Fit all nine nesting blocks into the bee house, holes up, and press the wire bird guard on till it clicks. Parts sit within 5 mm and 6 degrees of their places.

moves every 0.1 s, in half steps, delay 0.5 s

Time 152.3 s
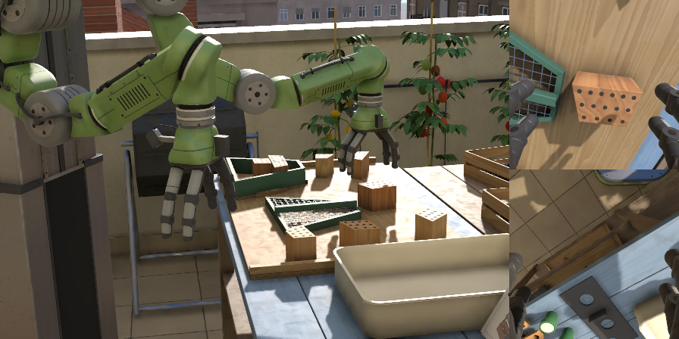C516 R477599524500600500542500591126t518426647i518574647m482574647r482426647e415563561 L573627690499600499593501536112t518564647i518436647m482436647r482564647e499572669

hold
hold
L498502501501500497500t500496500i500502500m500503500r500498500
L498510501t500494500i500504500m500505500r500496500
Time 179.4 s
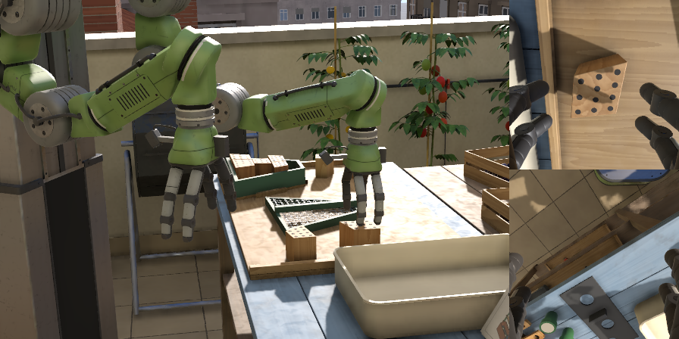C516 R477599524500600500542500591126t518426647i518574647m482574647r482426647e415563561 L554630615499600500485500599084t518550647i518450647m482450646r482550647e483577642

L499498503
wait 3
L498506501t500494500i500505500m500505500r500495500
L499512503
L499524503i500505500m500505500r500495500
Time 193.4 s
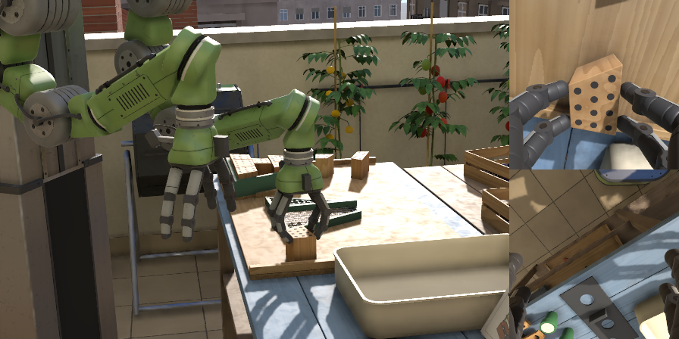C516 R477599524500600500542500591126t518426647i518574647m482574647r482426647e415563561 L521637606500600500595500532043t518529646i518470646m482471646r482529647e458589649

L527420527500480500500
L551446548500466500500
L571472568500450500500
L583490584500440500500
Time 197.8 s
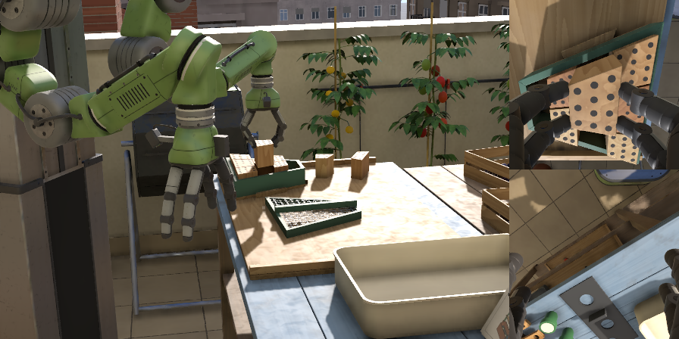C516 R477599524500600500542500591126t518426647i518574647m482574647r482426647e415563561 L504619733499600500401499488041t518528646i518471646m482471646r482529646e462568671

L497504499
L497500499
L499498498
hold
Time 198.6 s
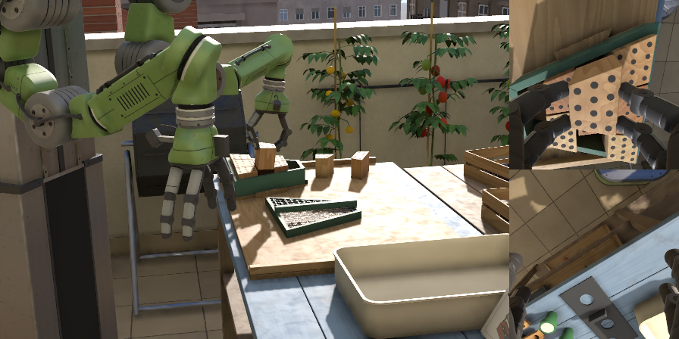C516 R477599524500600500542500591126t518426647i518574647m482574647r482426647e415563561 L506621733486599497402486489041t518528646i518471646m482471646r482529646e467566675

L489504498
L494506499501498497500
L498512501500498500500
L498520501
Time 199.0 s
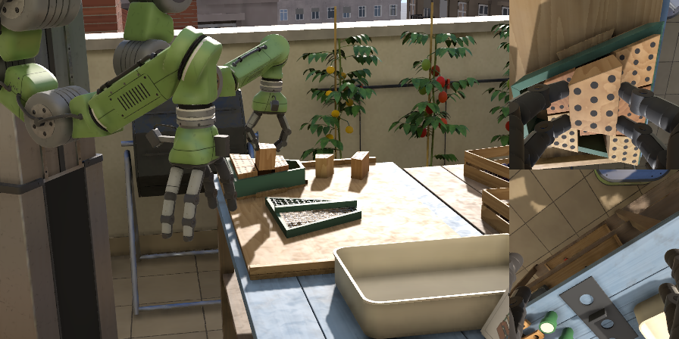C516 R477599524500600500542500591126t518426647i518574647m482574647r482426647e415563561 L505621733494600499401494488041t518528646i518471646m482471646r482529646e463569672

L498524501
L497526499
L499526498
Re497492502 L498524497e499520498
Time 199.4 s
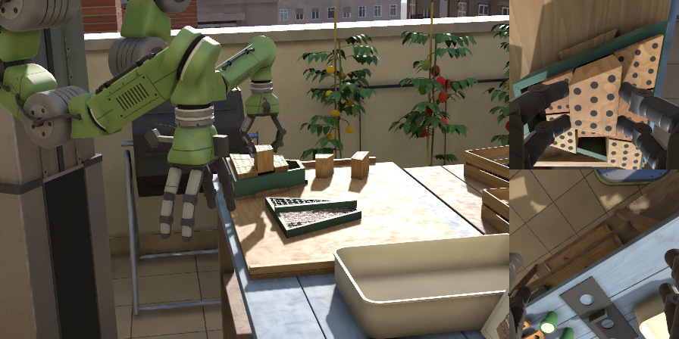C516 R477599524500600500542500591126t518426647i518574647m482574647r482426647e415563561 L504623733500600500401500488041t518528646i518471646m482471646r482529646e461570670

L497516499e499518498
L498510501e500510500
hold
hold
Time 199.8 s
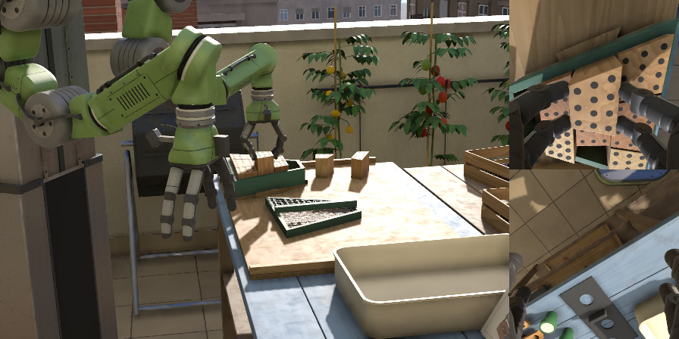C516 R477599524500600500542500591126t518426647i518574647m482574647r482426647e415563561 L504629733500600499401500488041t518528646i518471646m482471646r482529646e461572670

hold
Lt500487496i500519495m500518495r500481495
Lt500495499i500507499m500506499r500494499
Lt500501500i500499500m500499500r500501500
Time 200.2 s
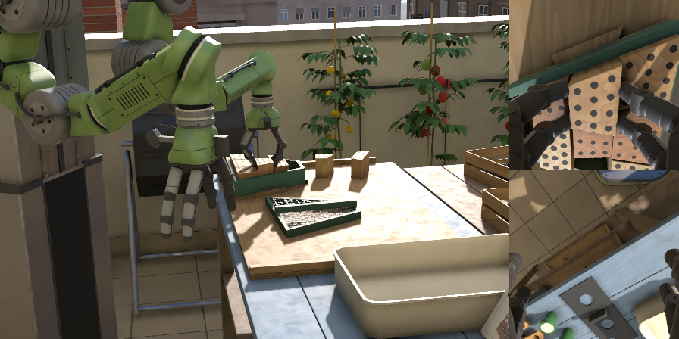C516 R477599524500600500542500591126t518426647i518574647m482574647r482426647e415562561 L504632733500600499401500488041t518528646i518471646m482471646r482529646e461575670

Lt500501500i500499500m500499500r500501500
Lt500502500i500499500m500499500r500502500
L497496499t500502500i500498500m500498500r500502500
L497490499t500506500i500495500m500495500r500506500
L500484500t500509500i500491500m500491500r500509500
L504474502r500508500
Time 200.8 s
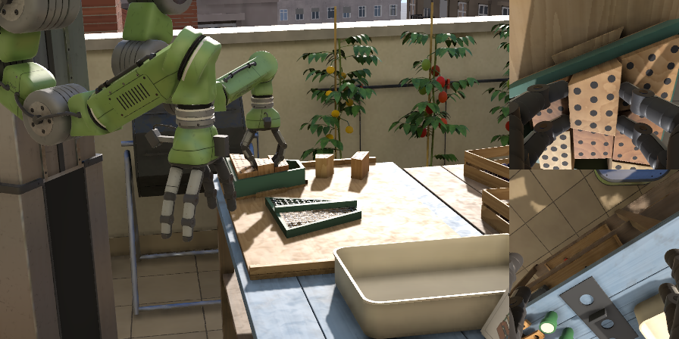C516 R477599524500600500542500591126t518426647i518574647m482574647r482426647e415562561 L504632733500600500401500488045t518530646i518469646m482470646r482530646e461575670

L512466507t500505500
L534476519500502500500
L561490532500504500500
L587498546500506500500
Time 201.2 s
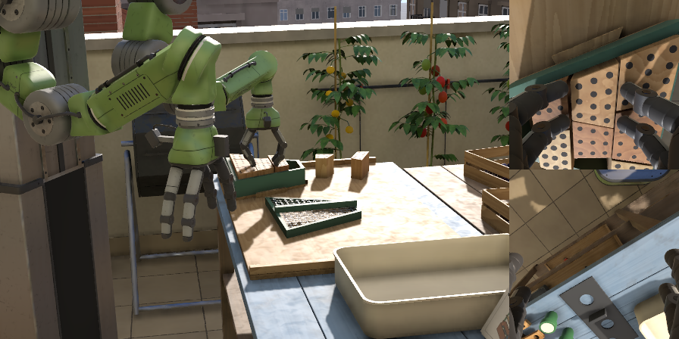C516 R477599524500600500542500591126t518426647i518574647m482574647r482426647e415562561 L504631733500600500401500488052t518534646i518466646m482466646r482534646e461574670

L605498558500506500500
L612500563502508499500
L614498562501508497500
L609498558501506497500
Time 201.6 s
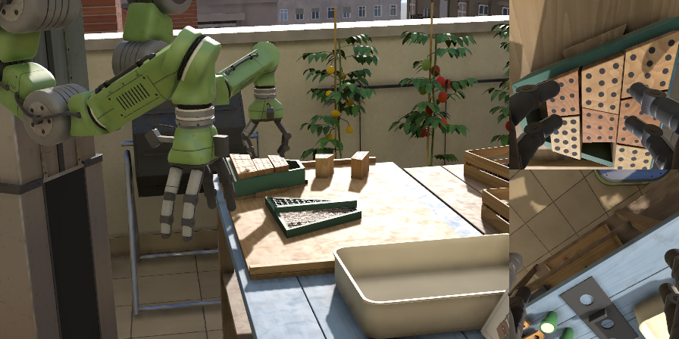C516 R477599524500600500542500591126t518426647i518574647m482574647r482426647e415562561 L509626736500600500401500489064t518540646i518460646m482460646r482540646e466571676

L599496553503506498500
L574498540
L545502525503504498500
L520504513
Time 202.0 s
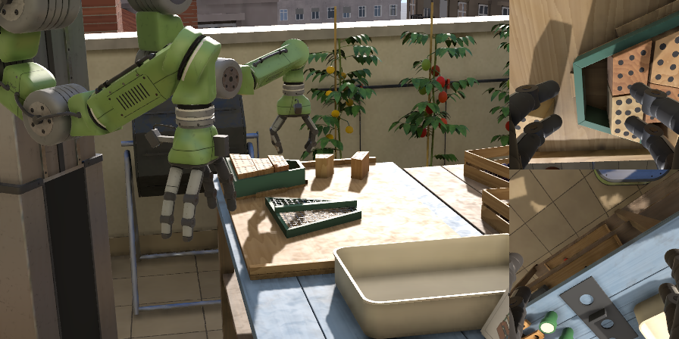C516 R477599524500600500542500591126t518426647i518574647m482574647r482426647e415562561 L531626748499600499400499494065t518540646i518460646m482460646r482540646e484564693

L507504503
hold
L497500499
hold
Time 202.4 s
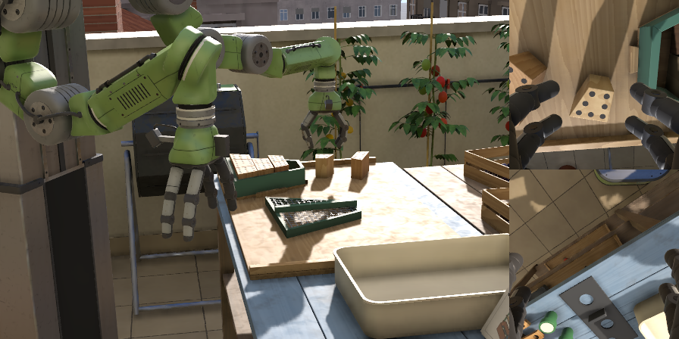C516 R477599524500600500542500591126t518426647i518574647m482574647r482426647e415562561 L550627758499600499400499497065t518540646i518460646m482460646r482540646e498552704

hold
hold
hold
hold
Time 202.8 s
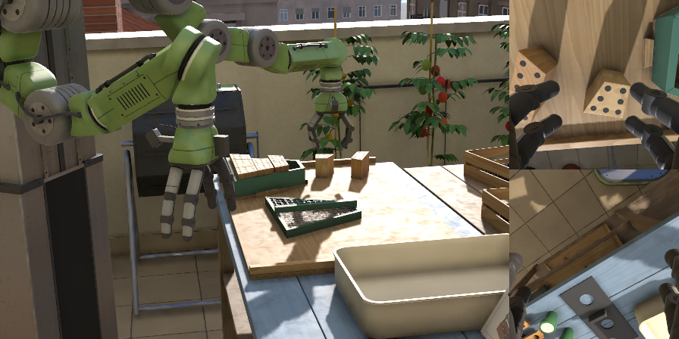C516 R477599524500600500542500591126t518426647i518574647m482574647r482426647e415562561 L552628759499600500400499498065t518540646i518460646m482460646r482540646e499552705

L494496499
hold
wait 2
B498502498
B491507491
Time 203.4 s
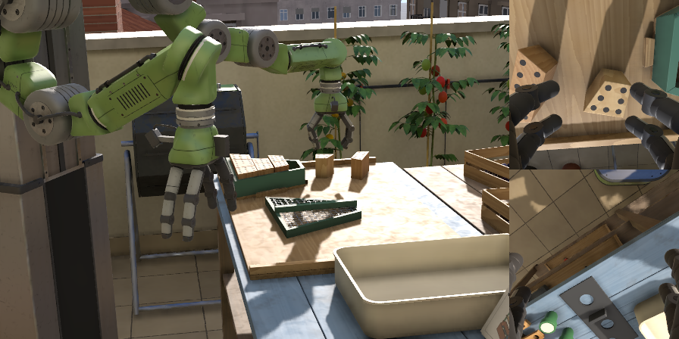C516 R477599524500600500542500591126t518426647i518574647m482574647r482426647e415562561 L552628760499600500400499498065t518540646i518460646m482460646r482540646e499552705

B481514481
B470522471
B462529463
B455534457
B451538452
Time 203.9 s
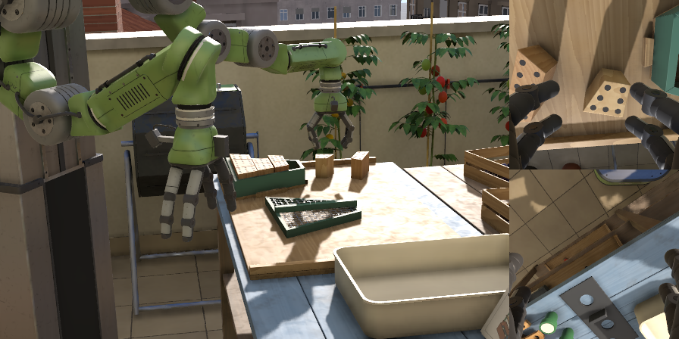C516 R476599525499600500543500590126t518426647i518574647m482574647r482426647e414562563 L553627759499600500400499499065t518540646i518460646m482460646r482540646e499552706

B449540449
B449541449
B451539451
B455536454
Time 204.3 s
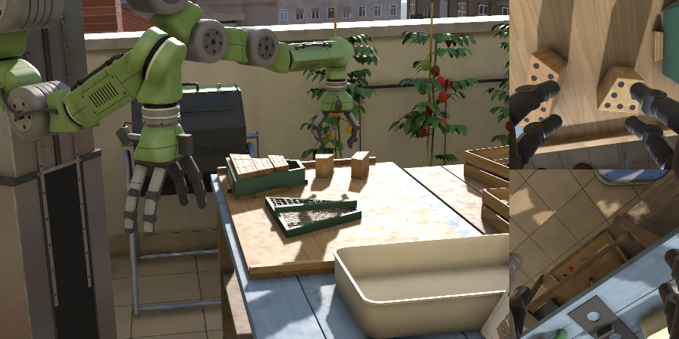C516 R456599536500600500552500585126t518426647i518574647m482574647r482426647e399562580 L557627761500600500400500509065t518540646i518460646m482460646r482540646e499552713

B460531460
B467525467
B476518476
B486510486
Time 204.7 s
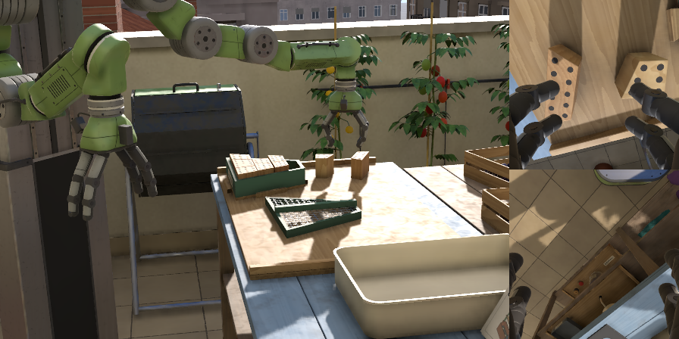C516 R430598558500600500565500576126t518426647i518574647m482574647r482426647e382562606 L567628763499600500403499525065t518540646i518460646m482460646r482540646e501552724

L499498491500500500500
hold
hold
hold
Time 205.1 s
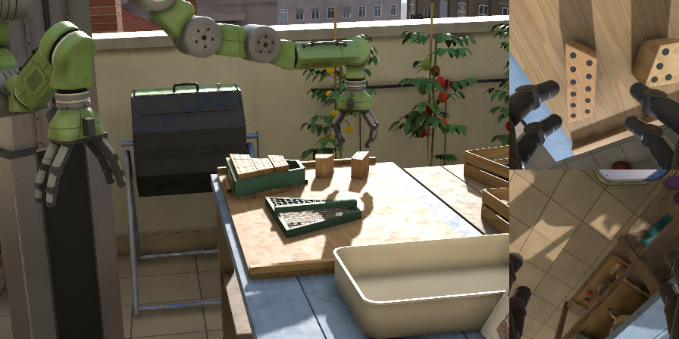C516 R417598571500600500572500570126t518426647i518574647m482574647r482426647e373563626 L571628764500600500406500534065t518540646i518460646m482460646r482540646e502552730

L498498504
hold
hold
hold
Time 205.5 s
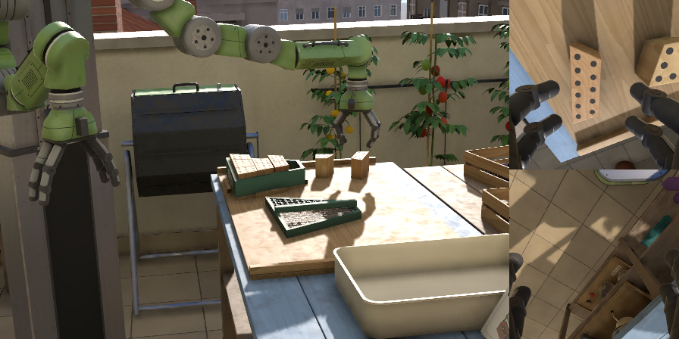C516 R417599570500600500572500569126t518426647i518574647m482574647r482426647e372563627 L572627762500600500406500534065t518540646i518460646m482460646r482540646e502552731

hold
L501502494t500498500i500502500m500502500r500498500
L503510493t500495500i500505500m500505500r500495500
L504518495
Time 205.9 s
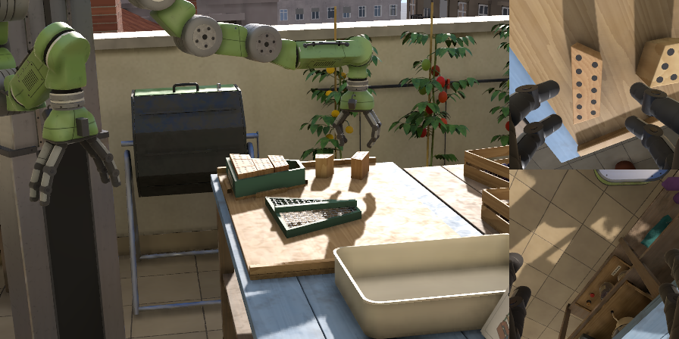C516 R417598571500600500572500569126t518426647i518574647m482574647r482426647e372562627 L572628763499600500406500534065t518540646i518460646m482460646r482540646e503552731

L504526495t500495500i500505500m500505500r500495500
L504530495501500497500t500495500i500505500m500505500r500495500
L502530496t500495500i500505500r500495500
L499520498t500495500i500505500m500505500r500495500
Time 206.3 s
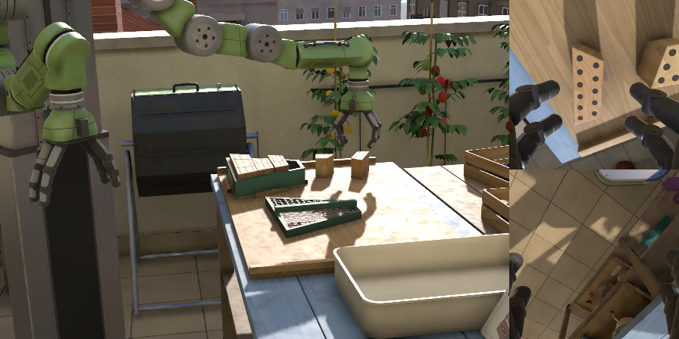C516 R417599570500600500572500569126t518426647i518574647m482574647r482426647e372562627 L572629762499600500406499534061t518539646i518461646m482462646r482538646e503552731

L497512499t500495500i500505500m500504500r500495500
Lt500495500i500505500m500504500r500495500
Lt500495500i500505500m500504500r500495500
Lt500495500i500505500m500504500r500495500
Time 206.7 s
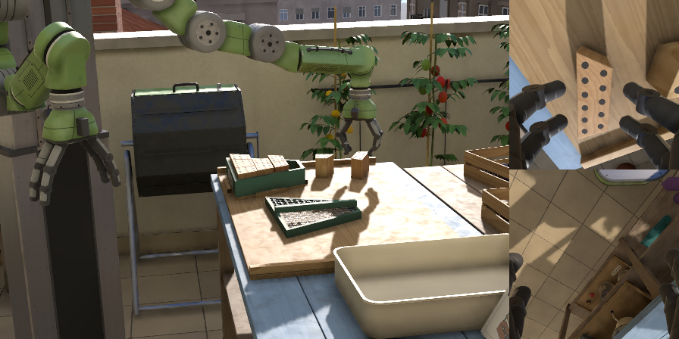C516 R417599571500600500572500569126t518426647i518574647m482574647r482426647e372562627 L574635761500600500406500534049t518532646i518467646m482467646r482533646e505552731

Lt500496500i500505500m500504500r500495500
L497498499t500495500i500505500m500504500r500495500
Lt500501500i500499500m500504500r500495500
Lt500499500i500502500m500501500r500498500
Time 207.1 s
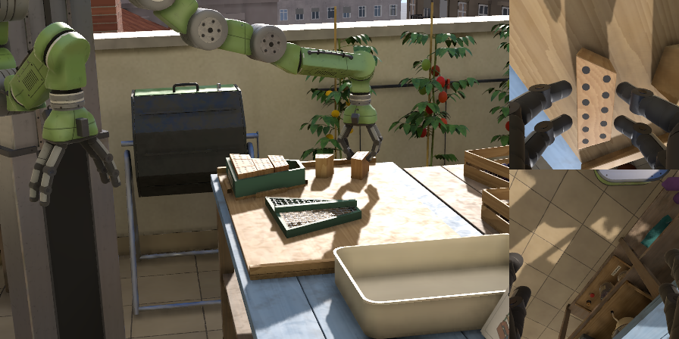C516 R417599570500600500572500569126t518426647i518574647m482574647r482426647e372562627 L574637761500600500406500534038t518526646i518473646m482472646r482527646e506552731

L496490501t500492497i500512496m500510497r500489496
L496476501t500485495i500521493m500519494r500480493
L497448499500502500500t500482493i500526489m500525490r500475489
L496422501500504500500i500526490m500524491r500476490
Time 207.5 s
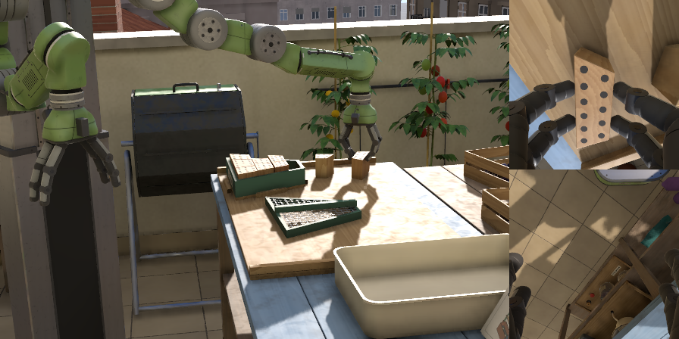C516 R417599570500600500572500569126t518426647i518574647m482574647r482426647e372562627 L574637761500600500406500534033t518524647i518475647m482475646r482524647e506552731

L489410498500510500500i500525490
L481416496500522500500
L468442492500542500500
L458470491498560501500
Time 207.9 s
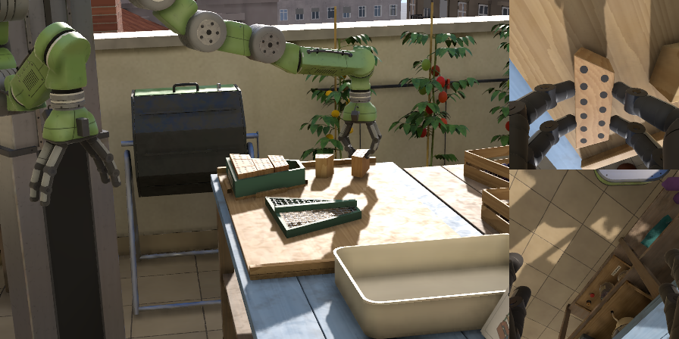C516 R417599571500600500572500569126t518426647i518574647m482574647r482426647e372562627 L574632761500600500406500535030t518522646i518477646m482476646r482522646e504552731

L451490487499574503500
L448496486498580501500
L445498486498582501500e457540485
L444498487500582500500e457540485
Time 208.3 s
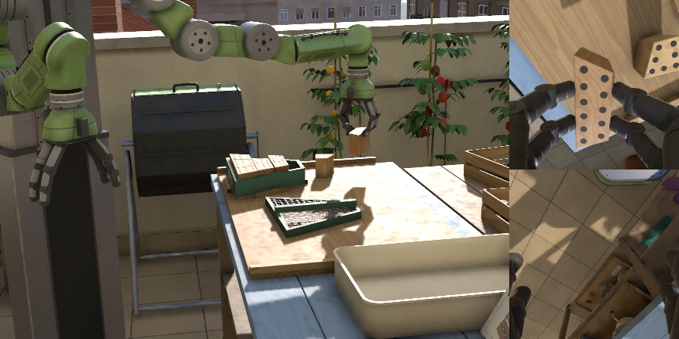C516 R417599570500600500572500569126t518426647i518574647m482574647r482426647e372562627 L571616760501600500413501550029t518522646i518477646m482477646r482522646e499551729

L442498485500584500500e457536485
L444498487498584501500e460530486
L444498487499582503500e460528486
L445498486499582503500e461526485
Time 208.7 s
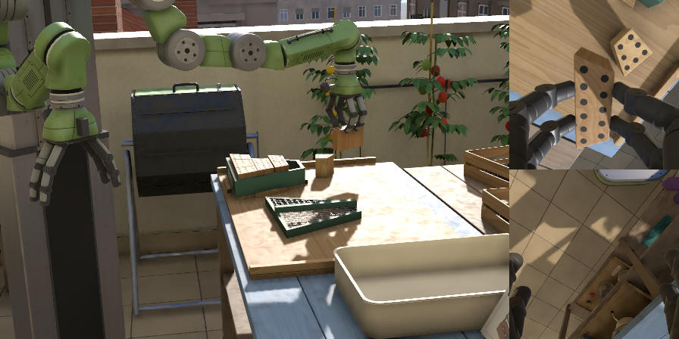C516 R417599571500600500572500569126t518426647i518574647m482574647r482426647e372563627 L560615757501600499453501588029t518522646i518477646m482477646r482522646e490559725

L445498486498582501500
L445498488498582501500
L444498487500582500500
L445498486500580500500
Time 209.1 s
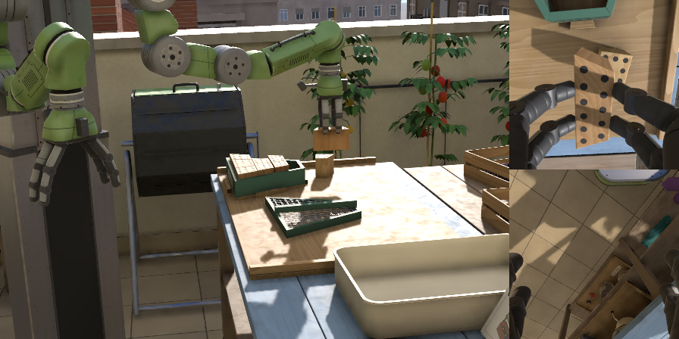C516 R417599570500600500572500569126t518426647i518574647m482574647r482426647e372563627 L549615754500600499512501599029t518522646i518477646m482477646r482522646e480566722

L446498487500580500500
L448500486499578503500e459506481
L455500489499568503500e463500484
L464498492500552500500e472504487
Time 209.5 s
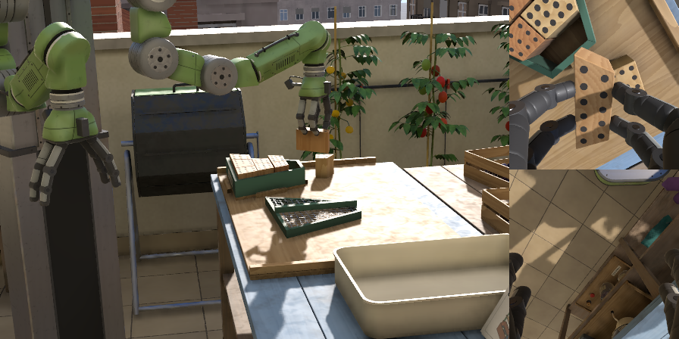C516 R417599570500600500572500569126t518426647i518574647m482574647r482426647e372563627 L538615751500600499566501575029t518522646i518477646m482477646r482522646e471571718

L477504494500532500500e483510492
L488508496500516500500e492508495
L494512499498506501500
L497510502
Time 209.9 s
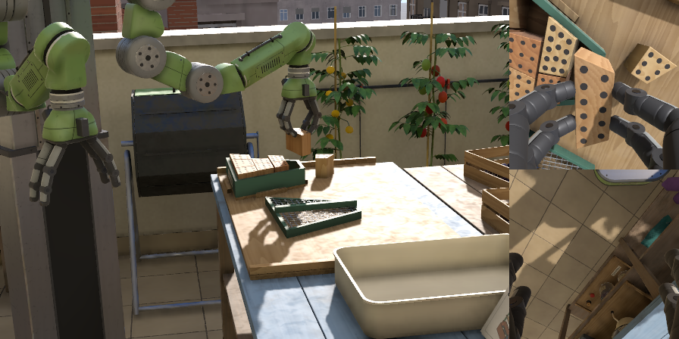C516 R417598570500600500572500569126t518426647i518574647m482574647r482426647e372562627 L527615749499600500596501529029t518522646i518477646m482477646r482522646e463574714

L498506501
hold
hold
hold
